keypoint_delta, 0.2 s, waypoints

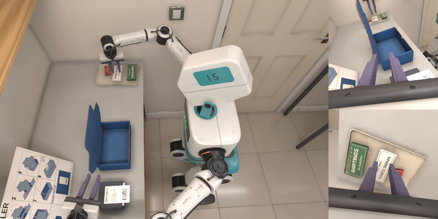R -286 1072 930, -2 99 15, -98 1 -20, 30. L -288 970 246, 5 46 89, 99 10 -11, 30. Base. Camera 2005, 1 86 52, 100 -1 0

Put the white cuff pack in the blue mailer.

R492504524504500498502499512 L493503493483479515482486504 B500500500
